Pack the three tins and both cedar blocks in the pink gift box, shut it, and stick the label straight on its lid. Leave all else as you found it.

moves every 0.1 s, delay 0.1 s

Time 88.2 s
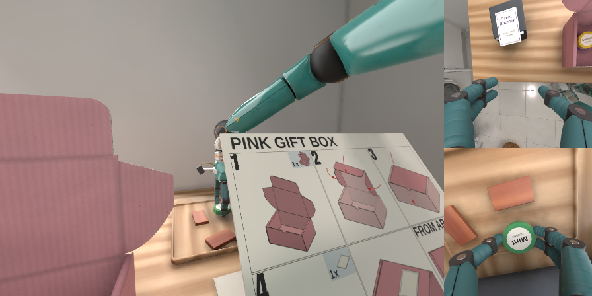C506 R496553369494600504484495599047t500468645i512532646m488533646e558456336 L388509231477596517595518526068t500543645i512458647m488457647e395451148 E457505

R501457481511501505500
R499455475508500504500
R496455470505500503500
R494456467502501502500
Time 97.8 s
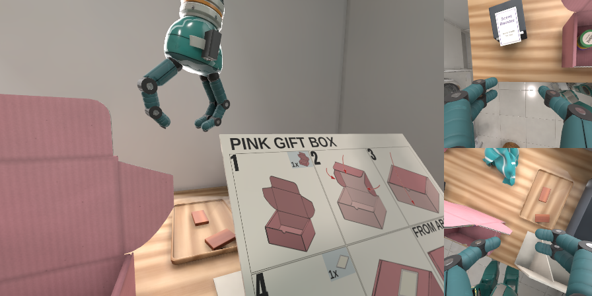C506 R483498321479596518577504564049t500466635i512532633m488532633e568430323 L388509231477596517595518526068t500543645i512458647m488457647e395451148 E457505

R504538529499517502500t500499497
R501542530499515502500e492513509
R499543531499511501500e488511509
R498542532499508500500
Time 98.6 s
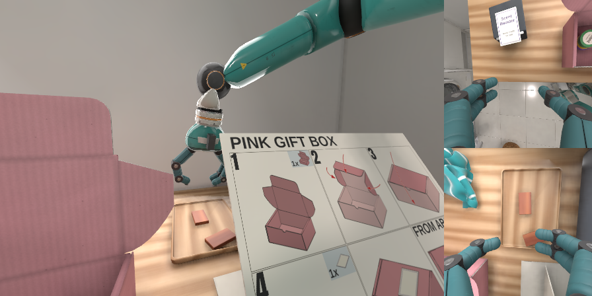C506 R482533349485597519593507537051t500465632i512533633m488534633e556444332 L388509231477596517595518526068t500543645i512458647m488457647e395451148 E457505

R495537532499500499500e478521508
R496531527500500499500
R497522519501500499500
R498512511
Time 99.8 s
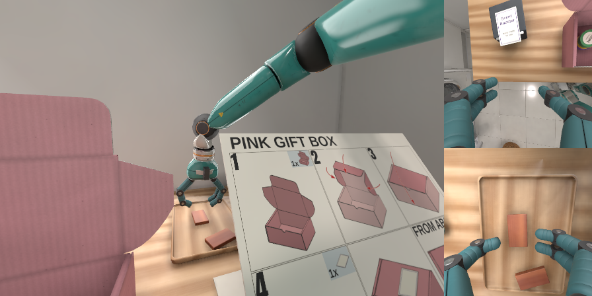C506 R479553365493599511593502537051t500465632i512533633m488534633e544457336 L388509231477596517595518526068t500543645i512458647m488457647e395451148 E457505

R497515503493500495500
R499517502496500497500
R500516501498500499500
R500514500
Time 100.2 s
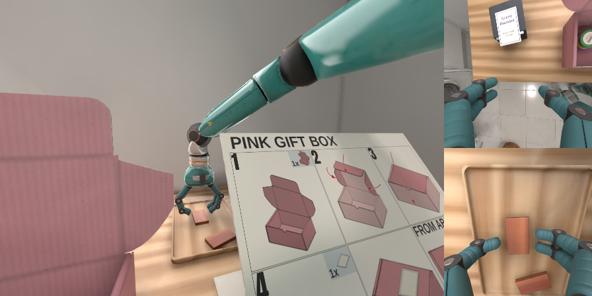C506 R479560365499600503593500537051t500465632i512533633m488534633e538464336 L388509231477596517595518526068t500543645i512458647m488457647e395451148 E457505

R500511500
R500507500
R500504500
hold
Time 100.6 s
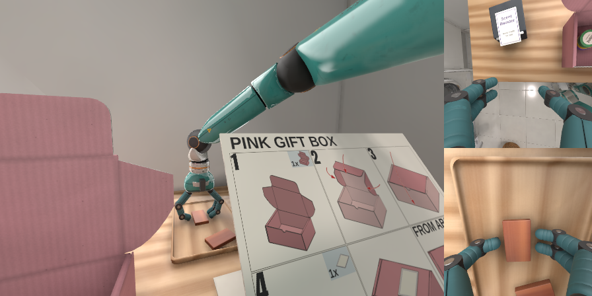C506 R479563366499600503593500537051t500465632i512533633m488534632e537466336 L388509231477596517595518526068t500543645i512458647m488457647e395451148 E457505

R500503500
Ri500501501
Rt500504498i500496498m500496499
R500502500t500512498i500488498m500488499
R500501500
Ri500494499m500494499
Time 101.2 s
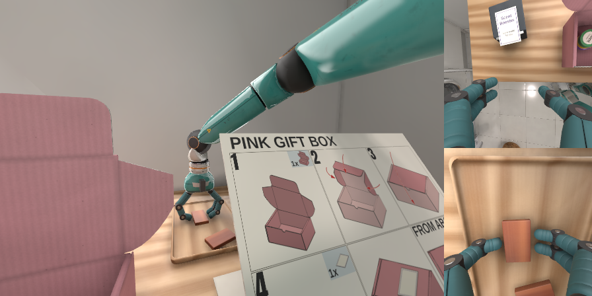C506 R479563365499600503593500537038t500472630i512527631m488528631e537466336 L388509232477596516595518526068t500543645i512458647m488457647e395451148 E457505

Rt500503499i500499499m500499499
Rt500505497i500497498m500498498
Rt500507497i500495498m500496498
Rt500507497i500494498m500495498
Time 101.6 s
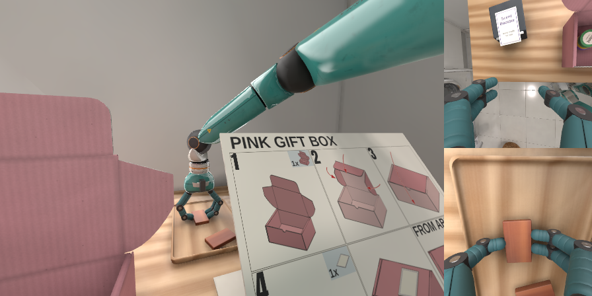C506 R479563365499600503593500537036t500474630i512527631m488527631e538466336 L388509231477596517595518526068t500543645i512458647m488457647e395451148 E457505

hold
hold
R500494500
R500488500
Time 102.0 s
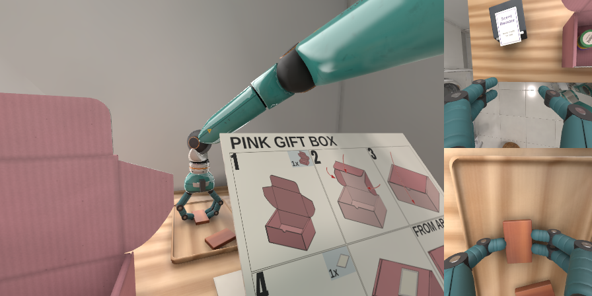C506 R479562365499600503593500537035t500474630i512527631m488527631e538465336 L388509231477596517595518526068t500543645i512458647m488457647e395451148 E457505

R501481499503500502500
R502475495507499505500e517474498
R504465489509499507500e525464495
R505458483509499507500
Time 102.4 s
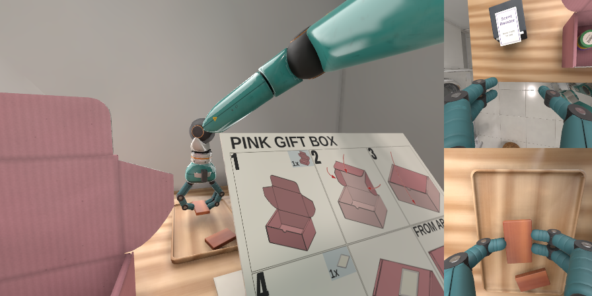C506 R479551363492599512593503538035t500474630i512527631m488527631e545455335 L388509231477596517595518526068t500543645i512458647m488457647e395451148 E457505

R505456476507499505500
R505457471504498503500
R505457470502497502500
R504457469502497502500
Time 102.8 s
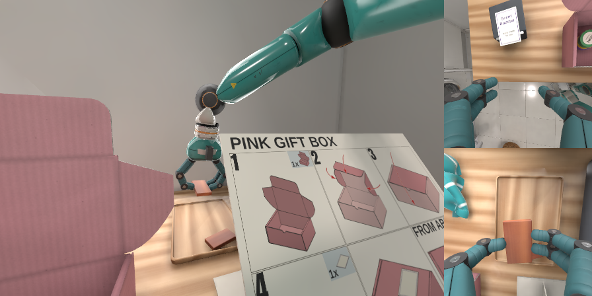C506 R482531352485597520591506541035t500474630i512527631m488527631e558442331 L388509231477596517595518526068t500543645i512458647m488457647e395451148 E457505

R503458468501498502500e519480489
R501459467500498501500e514481489
R499460466499499501500e511483490
R497460465499501502500e508484489
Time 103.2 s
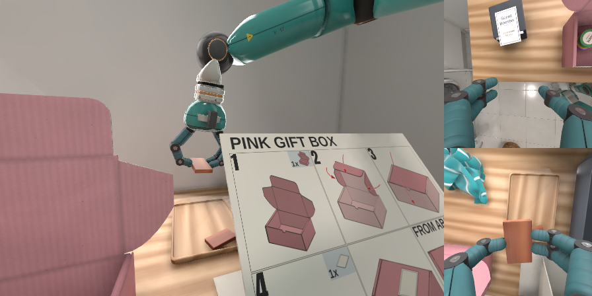C506 R483513337481596521590508543035t500474630i512527631m488527631e565435326 L388509231477596517595518526068t500543645i512458647m488457647e395451148 E457505

R495463464498502502500e503484490
R492465464497503502500
R490467461496504502500
R489471459495504502500
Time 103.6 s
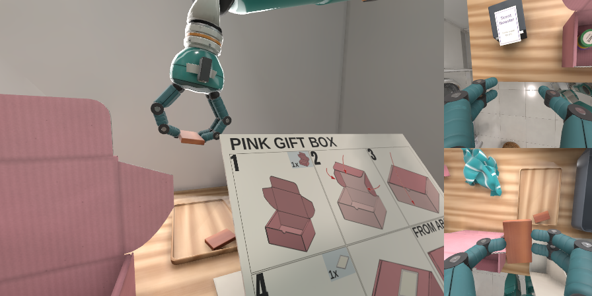C506 R480497320479596519591513539035t500474630i512527631m488527631e565427322 L388509231477596517595518526068t500543645i512458647m488457647e395451148 E457505

R489483458495503501500
R489496456496503501500e481485492
R490511457496502501500e477488493
R490523458496500501500e474492496
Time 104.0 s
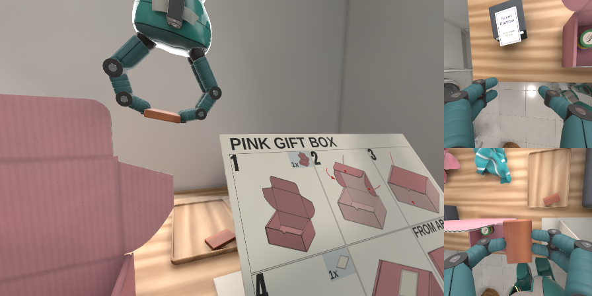C506 R476495301477596514593517534035t500474630i512527631m488527631e557421319 L388509231477596516595518526068t500543645i512458647m488457647e395451148 E457505

R489531462496499501500e467496497
R485535466497498501500
R479537471498498500500
R474538475498498499500
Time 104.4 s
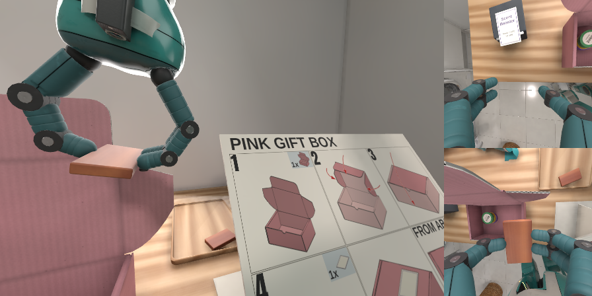C506 R469510286477597510592518535035t500474630i512527631m488527631e539420317 L388509231477596516595518526068t500543645i512458647m488457647e395451148 E457505

R469537479499497498500
R466535483500496498500e446516489
R466533486500496498500e452517488
R469530489500497499500
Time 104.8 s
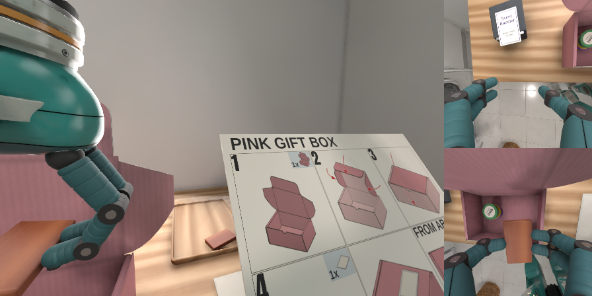C506 R455526277480598508591515540035t500474630i512527631m488527631e515427312 L388509232477596517595518526068t500543645i512458647m488457647e395451148 E457505

R476523492500498499500
R483514495500498500500
R492507497
hold
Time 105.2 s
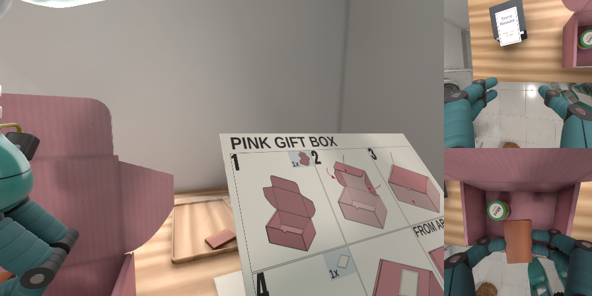C506 R447533275481598507590514542035t500474630i512527631m488527631e506433310 L388509231477596517595518526068t500543645i512458647m488457647e395451148 E457505

hold
hold
hold
R501509502500500498500
R501519503501500496500
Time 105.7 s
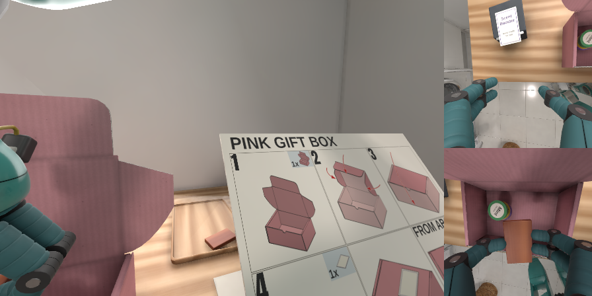C506 R447533275481598507590514542035t500474630i512527631m488527631e505434310 L388509231477596517595518526068t500543645i512458647m488457647e395451148 E457505

R501527503501500495500
R502531503501500494500
R503533504501500494500
R502533504500500494500
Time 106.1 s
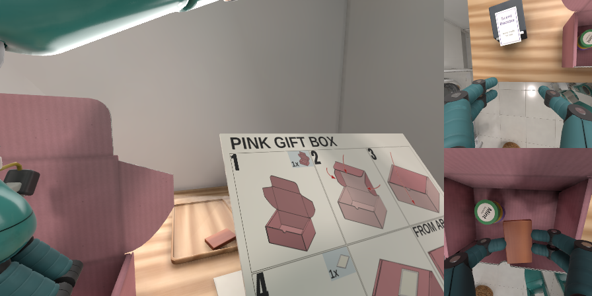C506 R448546276490599509591506542035t500474630i512527631m488527631e499443309 L388509231477596516595518526068t500543645i512458647m488457647e395451148 E457505

R502530504500500496500e487520497
R502527504501500497500
R501522503
R501518502
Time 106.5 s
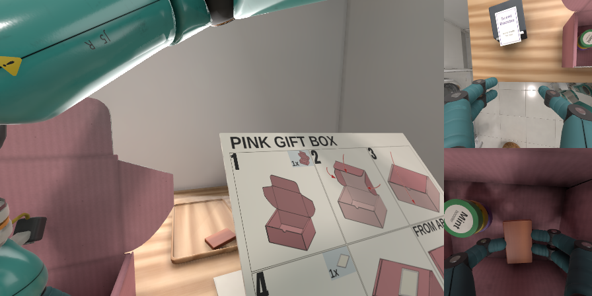C506 R449558278496599510591500542035t500474630i512527631m488527631e494451308 L388509231477596517595518526068t500543645i512458647m488457647e395451148 E457505

R500513502
R500510501
hold
hold
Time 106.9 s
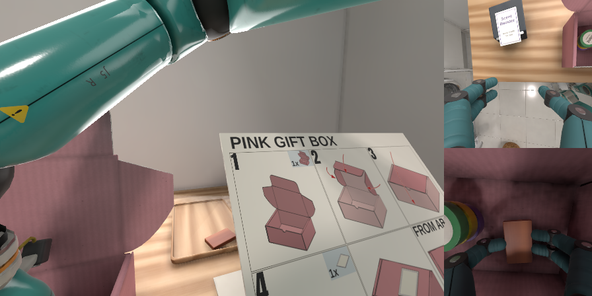C506 R449564279496599510591500542035t500474630i512527631m488527631e493454308 L388509231477596517595518526068t500543645i512458647m488457647e395451148 E457505

hold
R500500500t500503499i500497499m500498500
Rt500501500i500499500m500499500
Rt500498500i500502500m500501500
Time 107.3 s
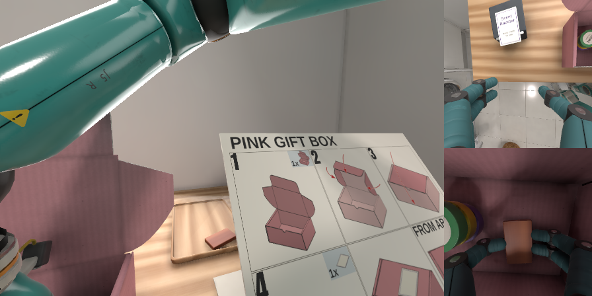C506 R449564279495599510591500542036t500474630i512527631m488527631e493454308 L388509231477596517595518526068t500543645i512458647m488457647e395451148 E457505

Rt500497500i500503500m500503500
Rt500496500i500504500m500504500
Rt500494502i500506502m500507503
Rt500494502m500507504
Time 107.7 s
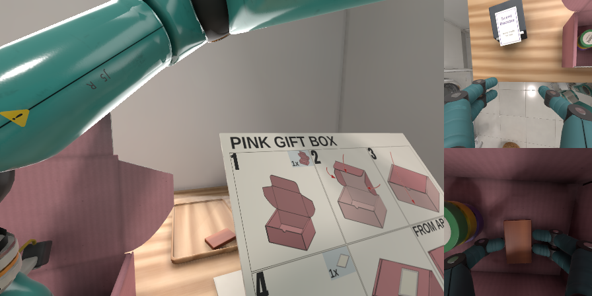C506 R449564279495599510591500542043t500470630i512530632m488530631e493454308 L388509231477596517595518526068t500543645i512458647m488457647e395451148 E457505

Rm500507505
Rm500507504
Rm500508504
hold
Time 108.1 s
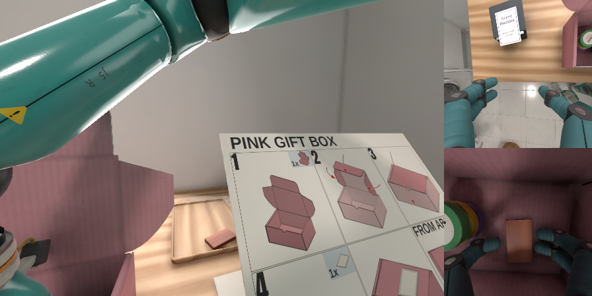C506 R448563279496599510591500542051t500465632i512534633m488532633e493454308 L388509231477596517595518526068t500543645i512458647m488457647e395451148 E457505

Rm500509504
R502502501500500500500
R502497501m500509504
R501488501m500509503
R499475500500500502500
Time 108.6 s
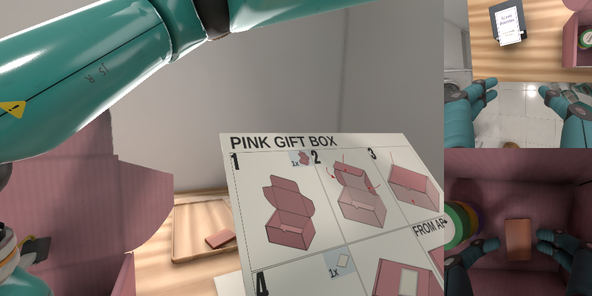C506 R449561279496599510591500542055t500465632i512534633m488540637e494452309 L388509231477596516595518526068t500543645i512458647m488457647e395451148 E457505

R499462497500500504500m500496497
R499454494499499506500m500494497e519465501
R498449493499499508500m500494497
R502450494499497509500
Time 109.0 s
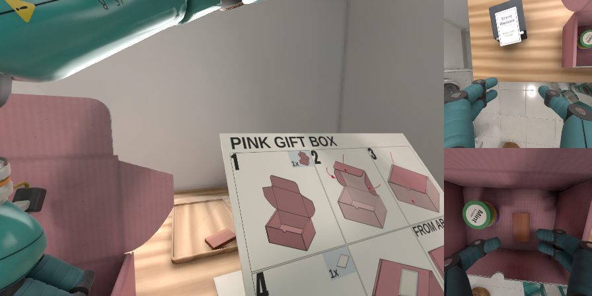C506 R448541277486599509590509543053t500465632i512534633m488536634e502438309 L388509231477596517595518526068t500543645i512458647m488457647e395451148 E457505

R509455497500494507500
R516457502502489504500
R523457507503484503500e543473508
R526460512504482502500e546480510
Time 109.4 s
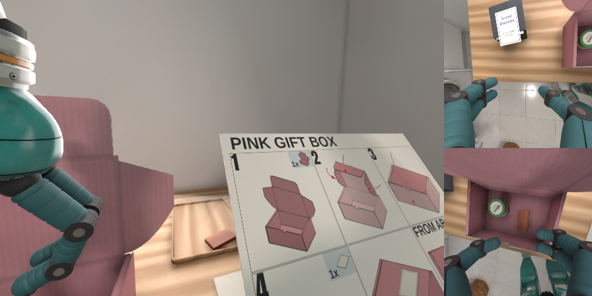C506 R455521277477597508581515557052t500465632i512534633m488534633e518426313 L388509231477596517595518526068t500543645i512458647m488457647e395451148 E457505

R526465518505482500500e546488512
R524471525505482499500e546494513
R522475530506482498500
R520478534507482497500
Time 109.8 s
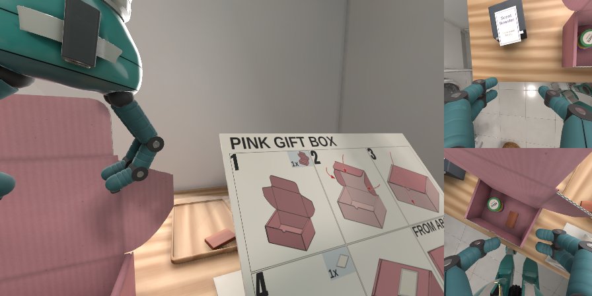C506 R465507288475596509562509578052t500465632i512534633m488534633e539422319 L388509231477596517595518526068t500543645i512458647m488457647e395451148 E457505

R518484538507483497500
R517487541508483496500
R518489541508483496500e530508505
R518492540508483496500e529508504
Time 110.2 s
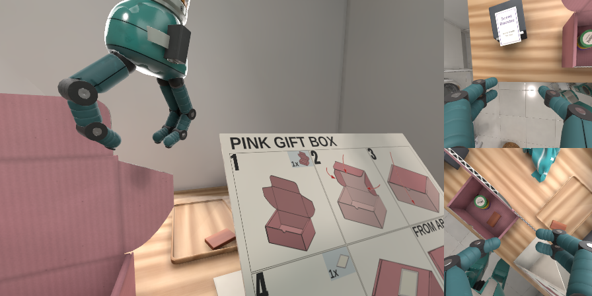C506 R473501305477596514540496592052t500465632i512534633m488534633e555426323 L388509231477596517595518526068t500543645i512458647m488457647e395451148 E457505

R517496540508482496500e526510504
R517502539507482496500e522512504
R517510538507483495500e520513505
R516516534507483495500e515512504
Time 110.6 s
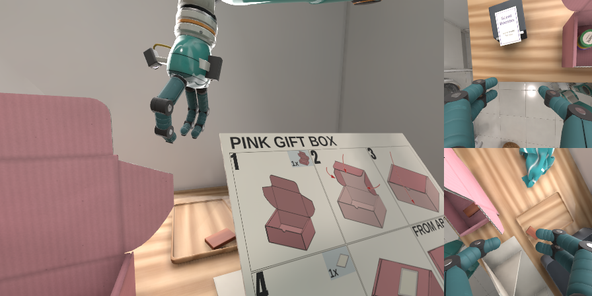C506 R481502323479596518514484598052t500465632i512534633m488534633e566431325 L388509231477596517595518526068t500543645i512458647m488457647e395451148 E457505

R515524529506482495500
R514530524504482495500
R514534519503482495500
R513539514503482494500
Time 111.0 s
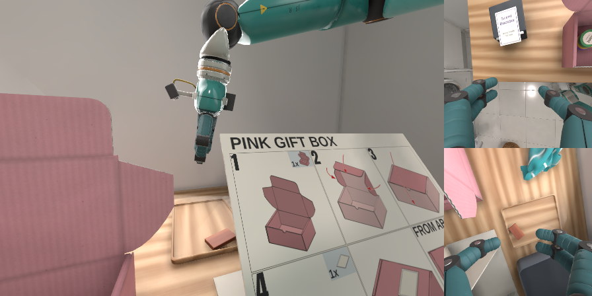C506 R487514334482596519485478596052t500465632i512534633m488534633e570438327 L388509231477596517595518526068t500543645i512458647m488457647e395451148 E457505

R513542509502482494500
R512544506501482494500e495511506
R512545505500483495500
R511544505500483495500
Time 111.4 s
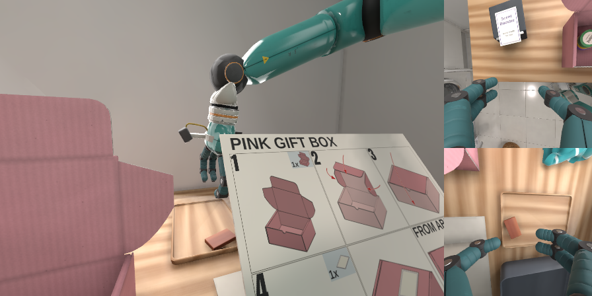C506 R493534338486598517458479588052t500465632i512534633m488534633e568444330 L388509231477596517595518526068t500543645i512458647m488457647e395451148 E457505

R511543504501483494500
R509535504501486496500
R507525503500490497500
R504514502500494498500
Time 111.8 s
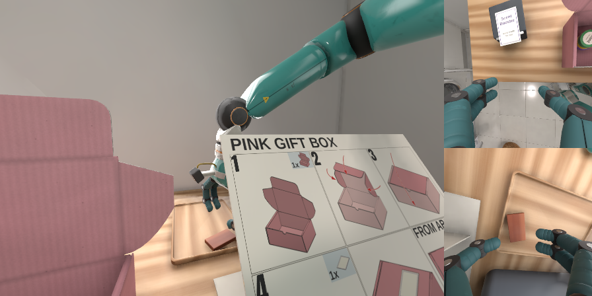C506 R497550339490598514438482577052t500465632i512534633m488534633e565451333 L388510231477596517595518526068t500543645i512458647m488457647e395451148 E457505

R501505500
hold
hold
R499504502498500498500t500502498i500499500
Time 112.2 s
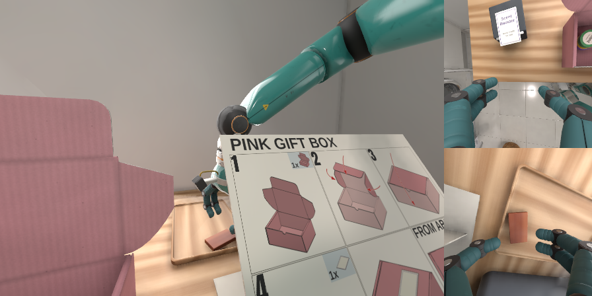C506 R497551339490598514437483576052t500465632i512534633m488534633e565451334 L388510231477596517595518526068t500543645i512458647m488457647e395451148 E457505

R498508504495500497500t500503500i500497499m500496499e488500502
R497511505493500495500t500501500i500498497m500498497e484505504
R496513506492500494500t500501501i500498500m500498500e482510505
R497516504493500496500t500506498i500496499m500496499e484511504
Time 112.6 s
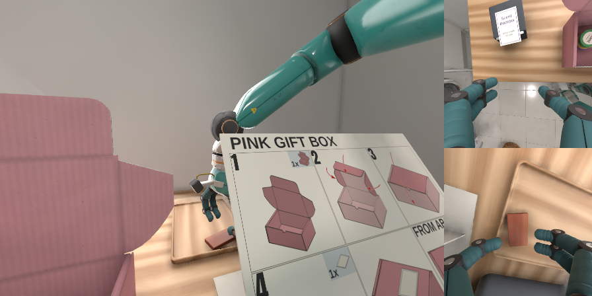C506 R496555341498600505436495577048t500467632i512532632m488532632e558453335 L388509231477596516595518526068t500543645i512458647m488457647e395451148 E457505

R497516503496500498500t500500499i500499500m500499500
R499516501498500498500t500502499i500497498m500497498
R500514501t500498499i500501499m500501499
R496507505t500498499i500502499m500503499
